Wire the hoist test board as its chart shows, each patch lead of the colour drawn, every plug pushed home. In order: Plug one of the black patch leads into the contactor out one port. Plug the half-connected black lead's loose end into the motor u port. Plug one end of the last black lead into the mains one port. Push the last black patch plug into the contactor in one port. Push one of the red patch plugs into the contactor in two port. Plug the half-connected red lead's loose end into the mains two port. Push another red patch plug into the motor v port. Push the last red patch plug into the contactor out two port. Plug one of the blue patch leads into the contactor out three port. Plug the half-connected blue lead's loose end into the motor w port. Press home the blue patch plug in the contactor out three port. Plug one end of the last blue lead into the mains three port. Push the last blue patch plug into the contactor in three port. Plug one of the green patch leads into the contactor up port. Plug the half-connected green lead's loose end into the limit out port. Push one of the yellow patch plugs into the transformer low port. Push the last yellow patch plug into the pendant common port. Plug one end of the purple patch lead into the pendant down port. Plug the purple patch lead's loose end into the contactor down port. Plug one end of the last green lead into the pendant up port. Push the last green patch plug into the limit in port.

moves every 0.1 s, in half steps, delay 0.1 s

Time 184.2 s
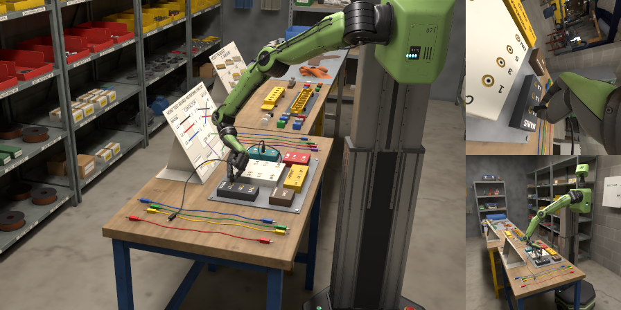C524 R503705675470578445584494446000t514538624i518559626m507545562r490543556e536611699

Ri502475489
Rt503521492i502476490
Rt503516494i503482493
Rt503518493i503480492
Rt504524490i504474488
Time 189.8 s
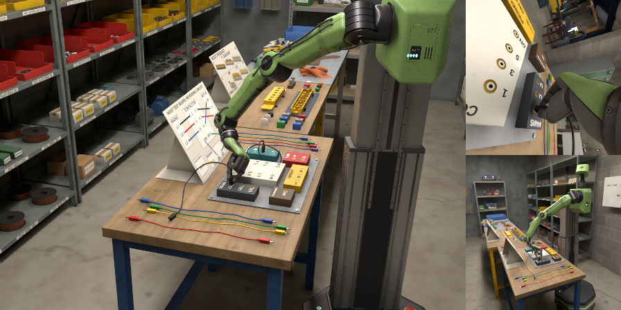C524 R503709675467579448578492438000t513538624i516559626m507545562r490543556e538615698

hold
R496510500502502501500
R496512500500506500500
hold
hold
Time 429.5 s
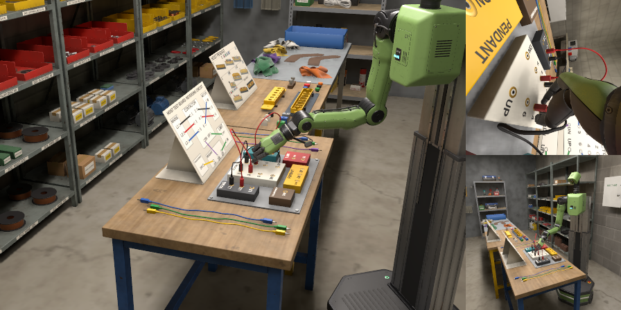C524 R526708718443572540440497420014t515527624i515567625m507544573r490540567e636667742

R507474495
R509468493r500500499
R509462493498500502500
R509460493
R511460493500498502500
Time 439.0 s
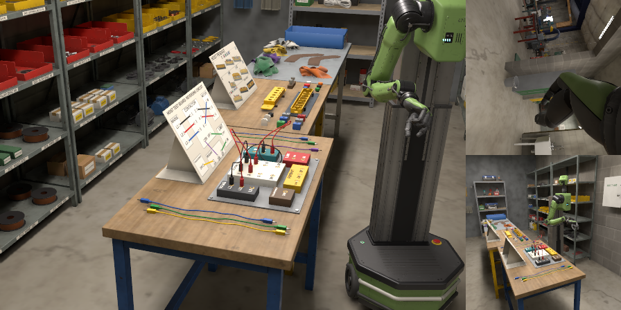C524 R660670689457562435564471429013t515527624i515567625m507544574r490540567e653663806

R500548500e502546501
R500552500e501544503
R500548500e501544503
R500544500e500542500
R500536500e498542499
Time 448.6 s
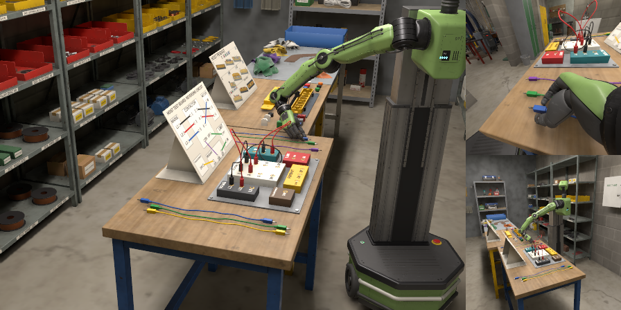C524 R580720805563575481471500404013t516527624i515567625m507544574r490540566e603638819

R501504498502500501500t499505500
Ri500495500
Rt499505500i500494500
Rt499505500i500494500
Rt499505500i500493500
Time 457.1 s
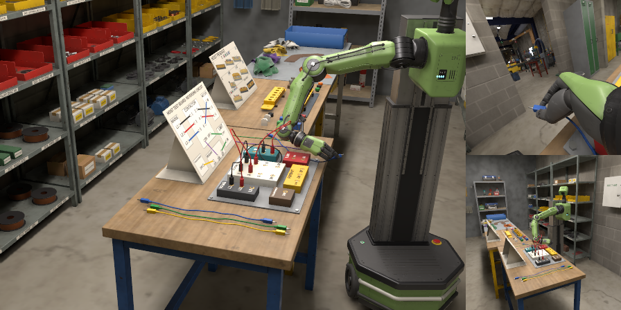C524 R604713740583555508525475407001t516536624i516559626m507545562r490543556e585639791

hold
hold
R510508483493500508500
R519516467488500514500
R526520455485500519500
R529522450483502522500
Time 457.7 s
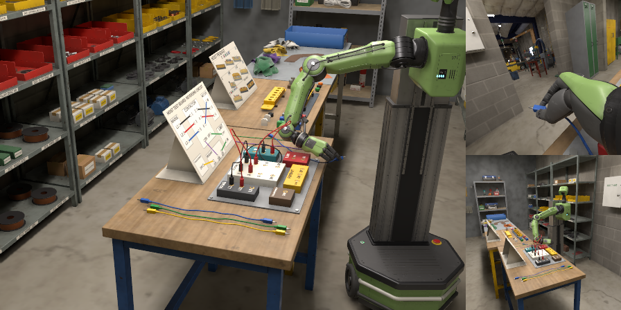C524 R607716736579561504527471408001t516536624i516559626m507545562r490543556e585639790

R532522444481502526500t500513496i502487496
R535520442479502529500t500515495i502485495
R537518438478500531500t501517494i503483494
R537514438477500533500t501519492i503480492
R535510439477500533500t502521491i504478491
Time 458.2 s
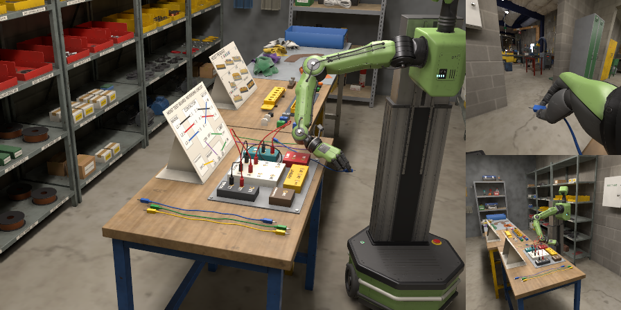C524 R615721720562578491535463414001t516537624i516559626m507545562r490543556e585640788

R534506444479502532500t502523490i505476490
R534502448481502533500
R532496452480500535500
R531492453482500536500
R529488457483500534500
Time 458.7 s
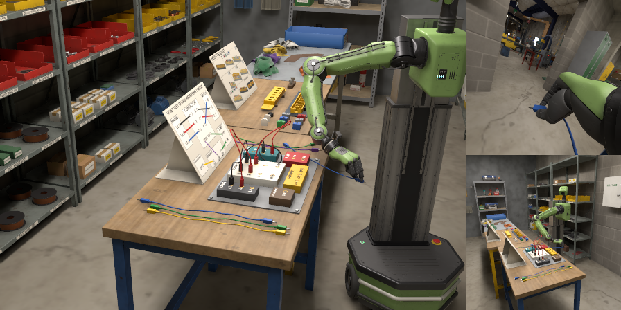C524 R623722706536590475547460421000t516537624i515559626m507545562r490543556e585639786

R527486460483500534500t501519493i504479492
R524482465485500535500t501517494i504481493
R524478470486500536500t500510496i502488496
R522476473488500537500
R519472479488500537500t500511496
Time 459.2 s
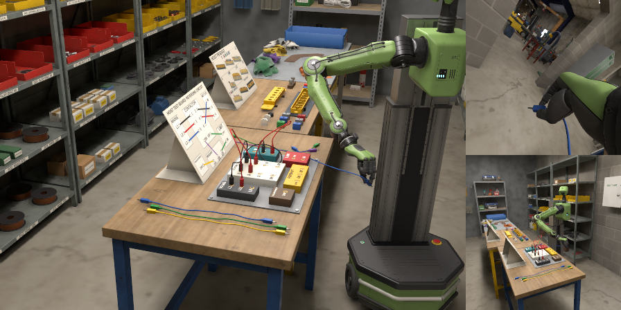C524 R628718696506593463559467426001t516536624i517559626m507545562r490543556e585639784

R516468484489500535500i501489496
R514466492491500536500
R511466497493500537500
R507464504495500536500
R501464510497502537500
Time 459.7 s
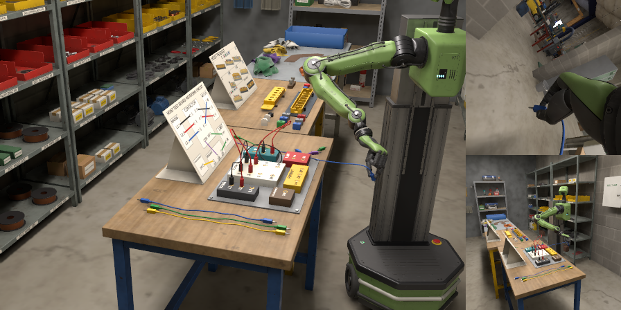C524 R631709693476586456567482428001t515536624i516559626m507545562r490543556e584638782

R496468516502504538500
R489474524505506535500
R479490534511512529500
R466506540515516522500
R454518541514524515500
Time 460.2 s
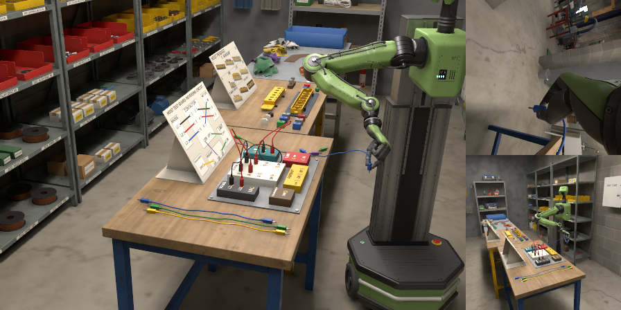C524 R626703699448577462565506424001t515536624i516559626m507545562r490543556e583634779

R447520532512528511500t501514496i502486496
R444514526507530511500t501512497i502489497
R443504519502532513500t501514496i502486496e502512513
R445496515499534513500t501512496i502487496e505526524
R448488514497534514500t501511496
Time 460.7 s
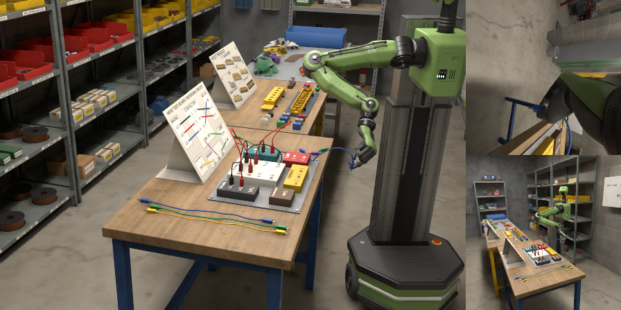C524 R612706707433572483541518411001t515537624i515560627m507545562r490543556e583634780

R451484514497534514500
R455482514497534514500t501512496i502486495
R460480514496534511500t501511497i502488496
R462478515496534511500t501512496i502487495
R460476514496534511500t502511496i502488496
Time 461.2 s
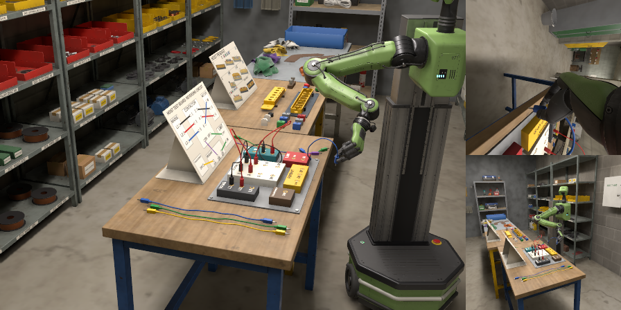C524 R600702711423564504510518402001t515536624i516559626m507545562r490543556e586643784

R457478510494536510500t502513496i502487496
R456480505494536510500t502511496i502488496
R453482501495534509500t501514495i502486495
R450482495495534509500t502516494i503483494
R446482490493536508500t502518493i503482493
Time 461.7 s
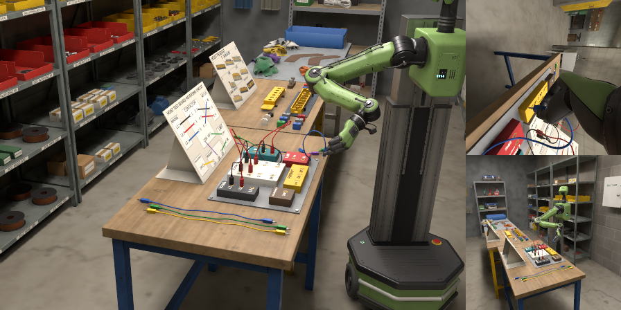C524 R588697714423558526477513403001t515537624i516559626m507545562r490543556e589652783

R441484483492536507500t503520492i504479492
R434484479492534507500t502522491i504477491
R428482473490534506500t503523491i504476490
R423478470488534505500
R417476469489532503500t505522491
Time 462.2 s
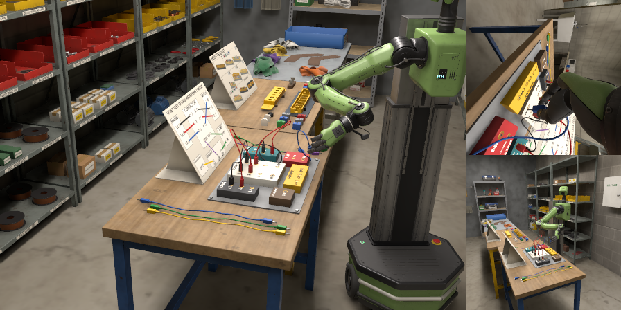C524 R572693709432558545447504415000t514538624i518559626m507545562r490543556e592658776

R409474469487532502500
R408474475486532501500
R410476484487532499500
R417484492488530498500
R425490499489528496500
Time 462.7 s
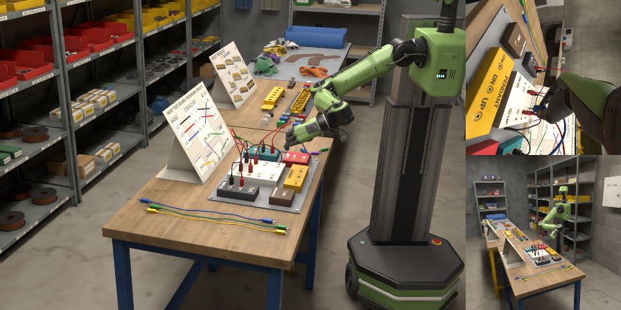C524 R549687703449564557424496436000t516537624i516559626m507545562r490543556e593658764

R438504508491524495500
R452518516493520496500
R471534523498514496500
R487544527501510498500t503520492i503480492
R496548528503506499500t503513496i502487496
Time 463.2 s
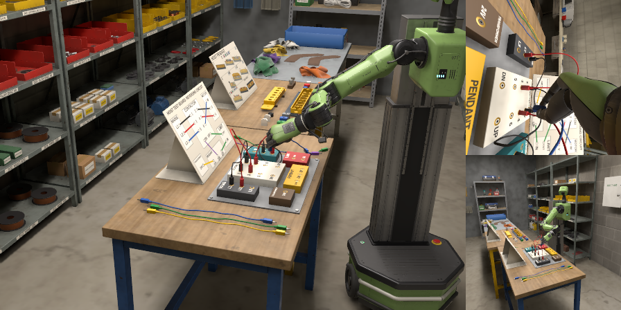C524 R537692707463569563412497452000t516537624i516559626m507545562r490543556e594659760

R500544525502504501500t502511496i501489496
R503536520i502489496
R504526514500502500500
R503514506
hold
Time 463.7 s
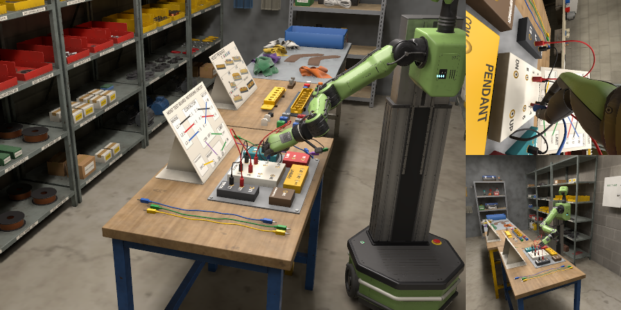C524 R538701712465568565411498455001t517537624i516560626m507545562r490543556e595662763

hold
hold
hold
hold
Rt500511497
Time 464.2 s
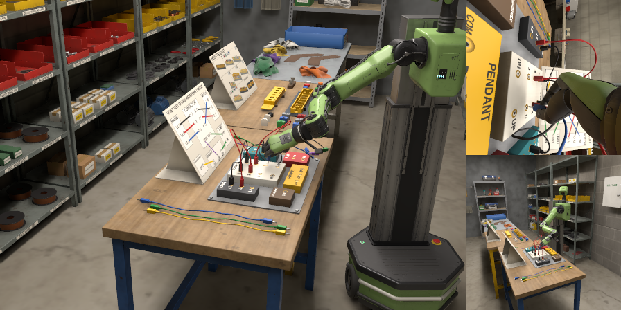C524 R538702712465568565411498455001t517537624i516560626m507545562r490543556e595662763

hold
hold
hold
hold
hold
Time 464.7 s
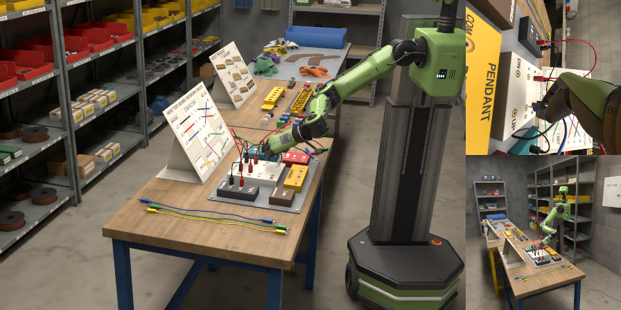C524 R538702712465568565411498455001t517537624i516560626m507545562r490543556e595662763

hold
R499500502501500498500
hold
hold
R502500501501500498500
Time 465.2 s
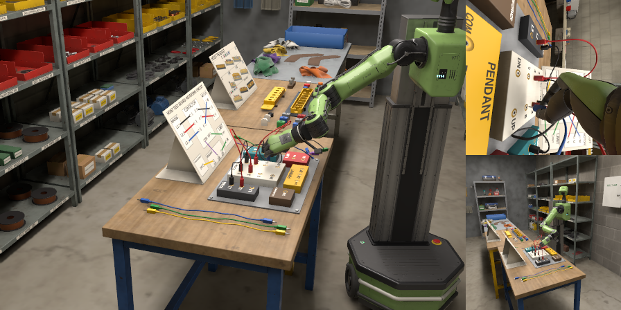C524 R537702712466568565411499455001t517537624i516560626m507545562r490543556e595662763

hold
R500500500t499511496i502488496
R499500502501500498500
R499500502
R499500502503500499500
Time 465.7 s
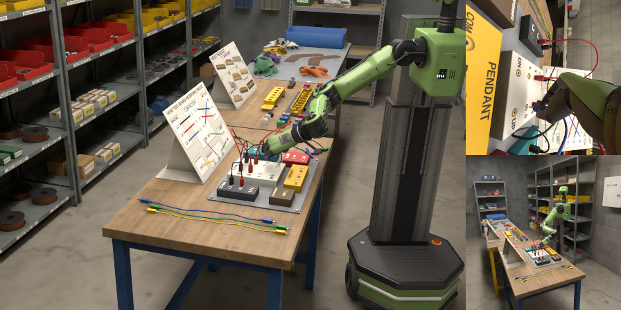C524 R537702712467567566411500455001t516537624i516560626m507545562r490543556e595662762

hold
R500502500501500498500
R500502500502500497500
hold
R499500502503500499500
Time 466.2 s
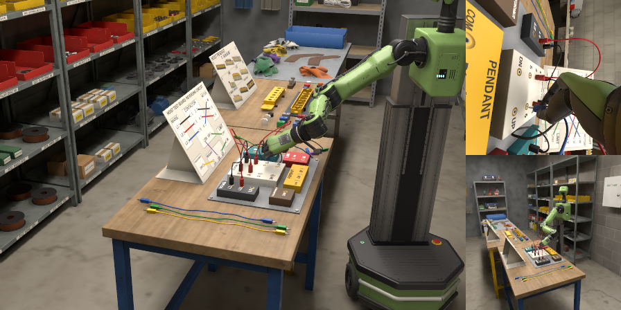C524 R537702713468566567411502455001t515537624i516560626m507545562r490543556e596662762

hold
R500500500501500498500
R500500500501500498500
hold
R501500503501500498500
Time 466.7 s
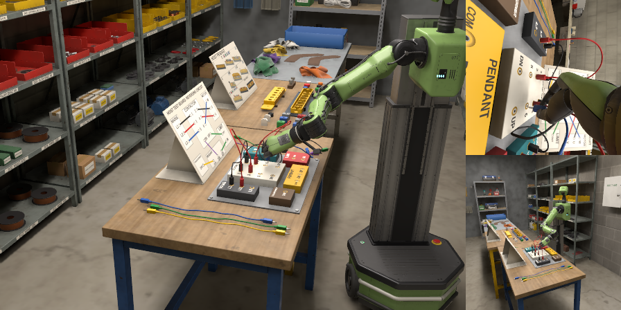C524 R537702713469566568411504455001t515537624i516560626m507545562r490543556e596662761

hold
R500500500501500498500
hold
R500500500501500498500
hold
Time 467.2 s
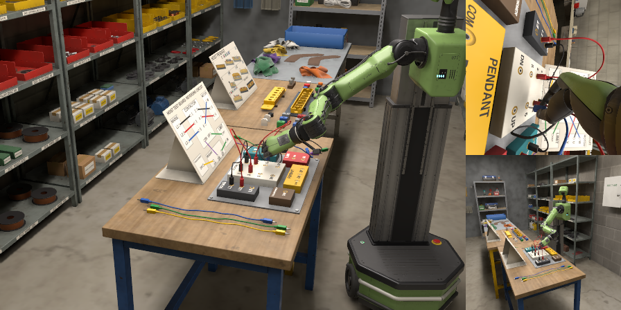C524 R537703713469565569411505456001t515537624i516560626m507545562r490543556e596662761

hold
hold
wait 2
R502502501495494509500
R501502503491488516500
R499504506493490512500
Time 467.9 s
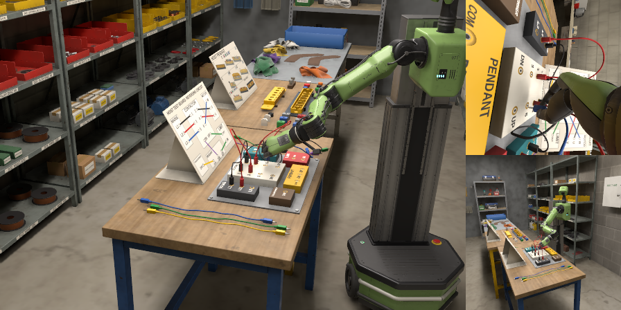C524 R537703713465566567412501453001t515537624i516560626m507545562r490543556e595662764

R497504505
R497506501
R497506501
R496504502
R498504503
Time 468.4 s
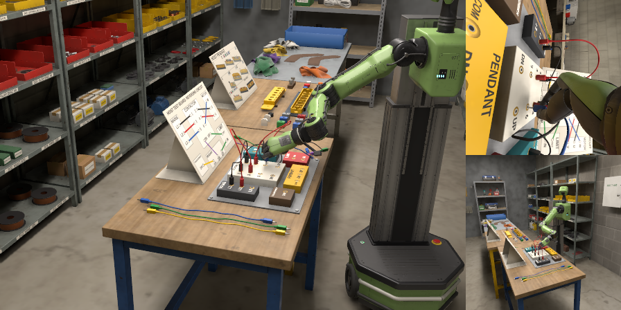C524 R536704714461566564413497450001t515537624i516560626m507545562r490543556e594661766

R499504502
R497504501t502511496
R497504501
R500504500500498500500
R503504499
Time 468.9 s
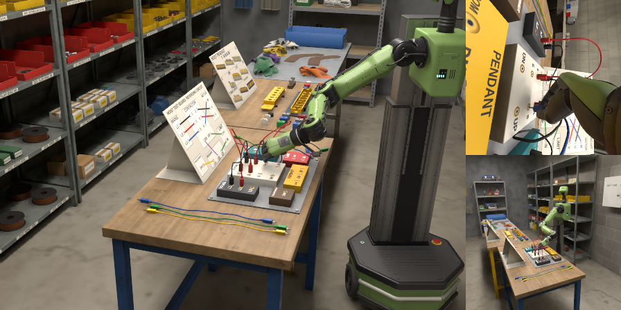C524 R535705714461566564413497450001t516537624i516559626m507545562r490543556e594662766

R503502499499498502500
hold
R500502500
hold
hold
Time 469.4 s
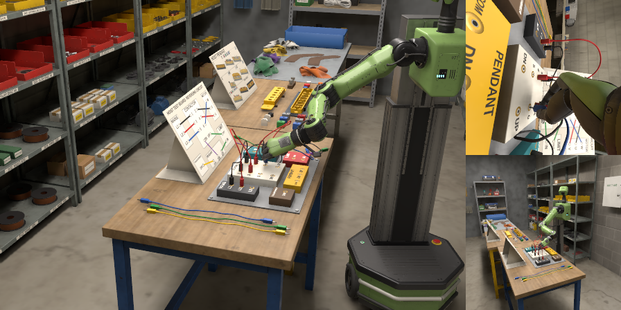C524 R535706714460566563414496449001t516537624i516559626m507545562r490543556e594662767

R502506501505494498500t502517494i503483494m500500501
R503510502508488498500t502523491i504476491
R502512504505490498500t503526488i505473488
R501514503t503528487i505470486
R501514503501498498500t504530485i507467483m500500499
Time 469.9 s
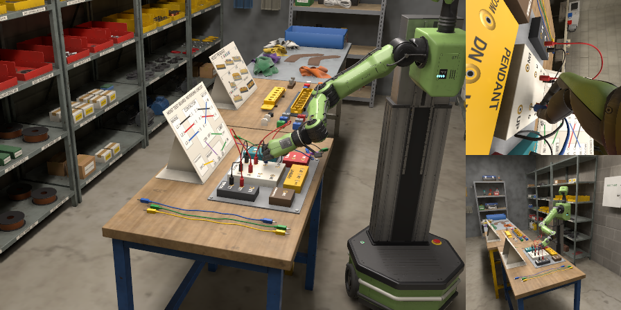C524 R536707714456564563417499444000t516538624i515560626m507545563r490543556e594662768

R501512503i507466483
R501512503
hold
hold
R500506500
R498504499501498498500
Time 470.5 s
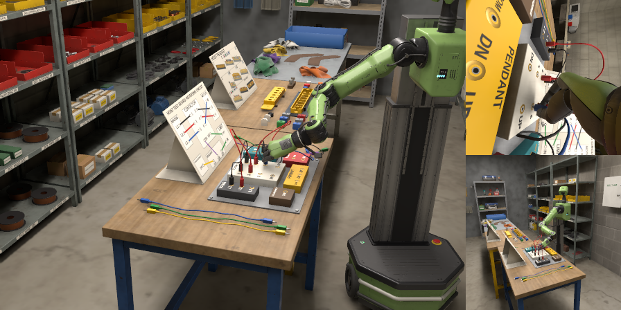C524 R536707714456564563418499443000t516539623i515560626m507545562r490543556e594662769

R500508500
R502512501
R503516502501498498500
R502518504501498498500
R502518505
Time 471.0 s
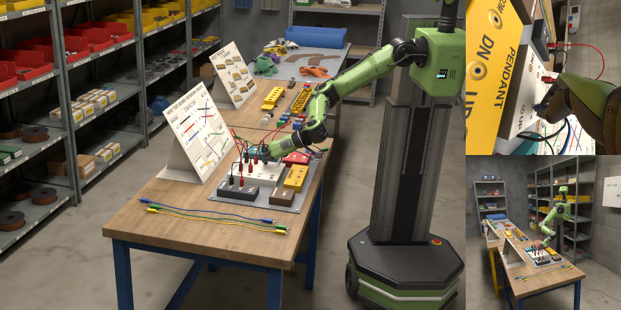C524 R536708714455564562419499442000t515539623i515560626m507545562r490543556e594662769

R499520506
hold
R502518505
hold
R502512504
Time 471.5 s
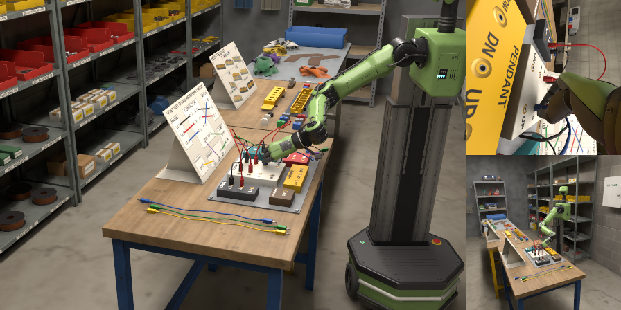C524 R536709714454564562419499442000t515539623i515560626m507545562r490543556e594662769

hold
hold
R502516504501498498500
R502518504
hold
Rt505528487
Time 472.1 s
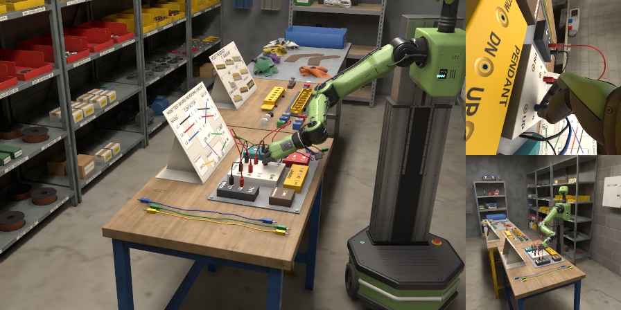C524 R536709714454564561420499441000t515539623i515561626m507545562r490543556e594662770

R501508503501502498500
R497500501501504498500t504521491i505473489
R498498499t501507497i502490497
Rt499500499i500501500
R502500501500500500500t499499500i500503500
Rt499498500i499503500
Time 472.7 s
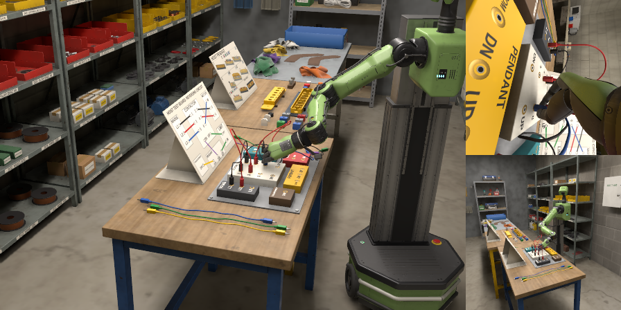C524 R536709714455564562419499442002t515537623i515563627m507545562r490543556e594662769

Rt499497500i499504500
Rt500491500i500506499m500499505r500498504
Rt500492501i500503499m500499504r500497506
Ri500501499m499499508r500497507
Ri500499500m499500504r500499506
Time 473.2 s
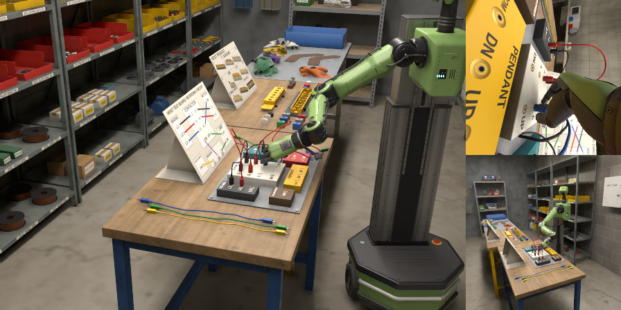C524 R536709714455564562419499442012t515528624i515568626m507544567r490540561e594662769

Rm500501504
R503492495i500499500m500500502
R510482487m500500502r500500501
R515472478498500499500m500500502r500500501
R518464473m500500502
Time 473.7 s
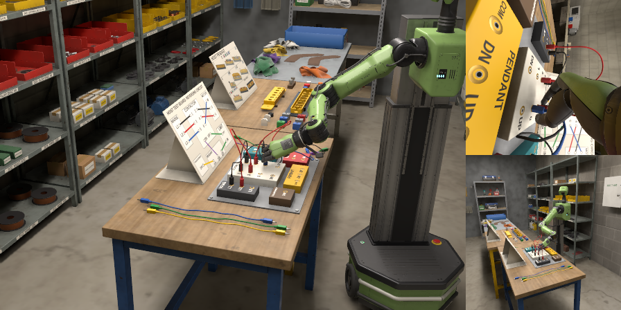C524 R537705712455564562419499442013t515528624i515567626m506544572r490540566e594662768

R522456469497500498500m500500502
R527448465496498500500
R529444461494498499500m500500501
R529444461493500496500
R531446462493500496500
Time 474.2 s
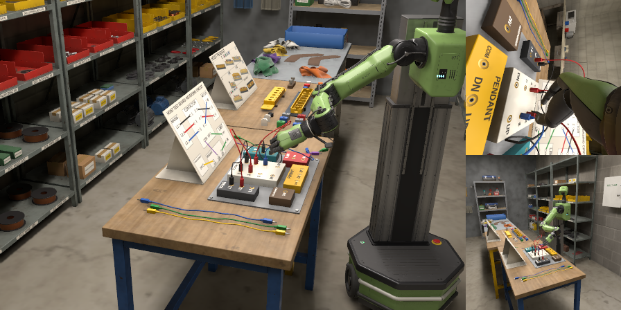C524 R544692702456568559419498441013t515528624i515567626m506544574r490540566e595660762

R533448461491498495500
R543458457491494492500
R555472451488492489500
R570486445487490486500
R581496442487488483500
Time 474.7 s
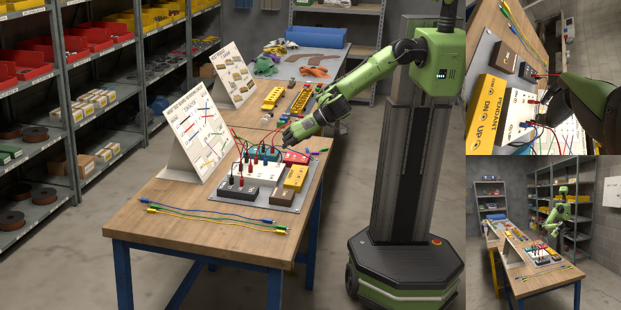C524 R557683690459577549422499437013t515528624i515567626m506544574r490540566e598663753

R587502444487486483500
R587502444487486483500
R589500445487486483500
R589498445487484483500
R591496446487484483500
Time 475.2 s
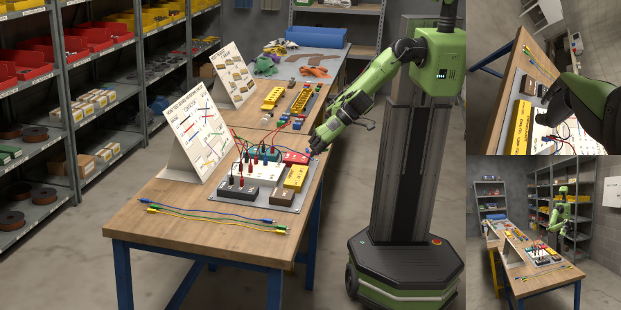C524 R580684675466588534432502427013t515528624i515567626m506544574r490540566e609670743

R591494446485484482500
R588492446484484484500
R588492446484484484500
R587492448487484483500
R587494448487484483500
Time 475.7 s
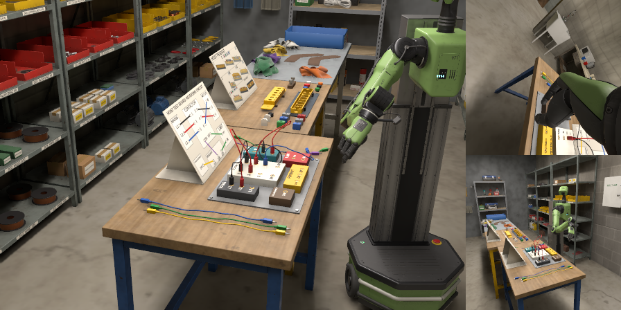C524 R603682660476596517443501418013t515528624i515567626m506544574r490540566e622675733

R585492447486484485500
R584492449486484485500
R577492458489486487500
R565492466491490488500
R549494475493492492500
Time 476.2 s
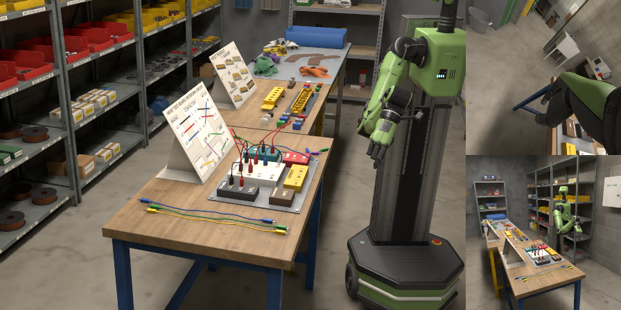C524 R624680648487599504454498411013t515528624i515567626m506544574r490540566e635678726

R535496483495494493500
R519498490
hold
hold
hold
R483498506502502504500
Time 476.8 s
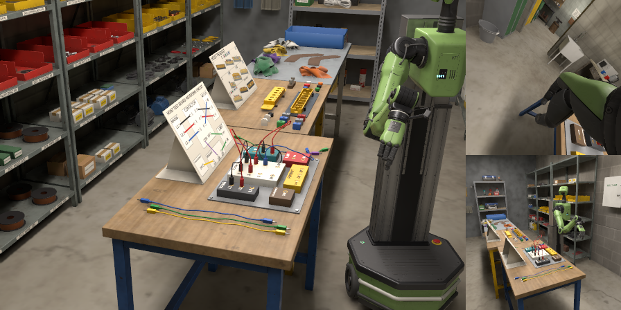C524 R629680646490599502456497410013t515528624i515567626m506544574r490540566e638678724

R463496513507504508500
R443494520512506511500
R431492525514508512500
R420488528515508513500
R412486530517510514500
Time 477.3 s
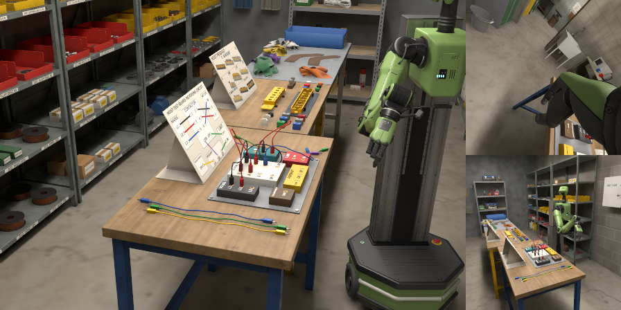C524 R616678650482598511452501412013t515528624i515567626m506544574r490540566e629674725

R409482531520510514500
R408482533522510510500
R411482532521512507500
R410480534521512507500
R410480536521512503500
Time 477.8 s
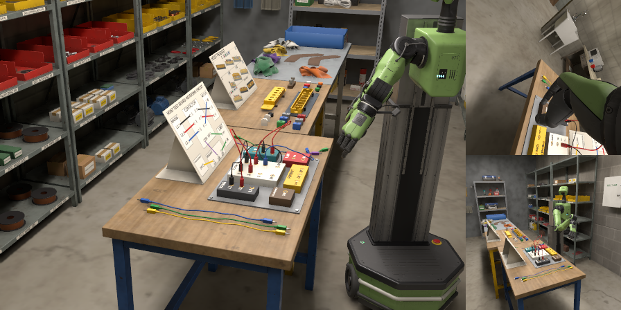C524 R592674659476592531443512419013t515528624i515567626m506544574r490540566e618664725

R411480539522512501500
R415482541522512498500
R417484545521514496500
R420484547521514491500
R423482551520512489500
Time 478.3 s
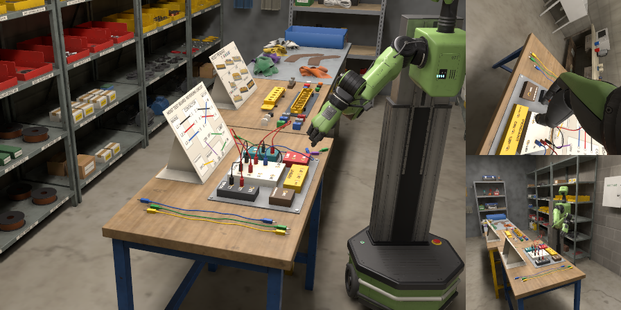C524 R569669670482584551435529430013t515528624i515567626m506544574r490540566e609652725

R426480553516512488500
R428476558514512487500
R428472562510512487500
R428470565506512485500
R432468567502512485500
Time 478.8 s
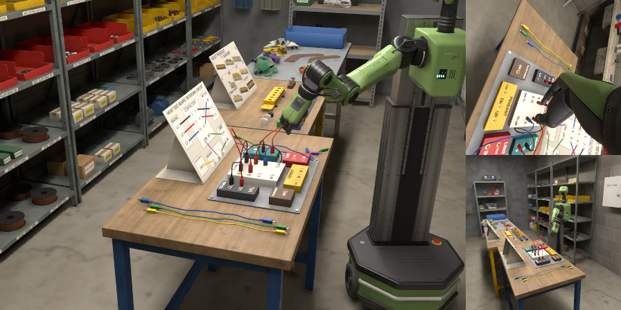C524 R550662686499578563432546442013t515528624i515567626m506544574r490540566e601638727

R434466571499510486500
R437466570495510488500
R442468570492510491500
R451474562491508492500
R459478552491506495500
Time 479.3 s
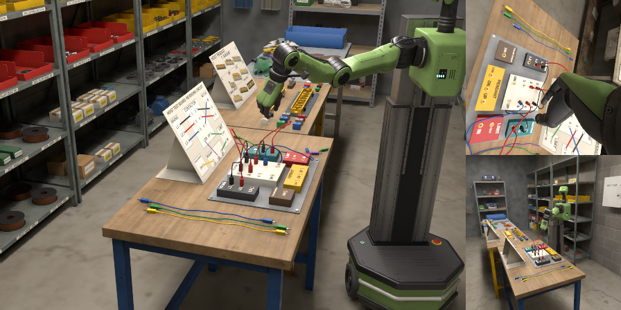C524 R534654704515579559433552447013t515528624i515567626m506544574r490540566e594624734

R471484539492504498500
R481488526494504499500
R490494513
hold
hold
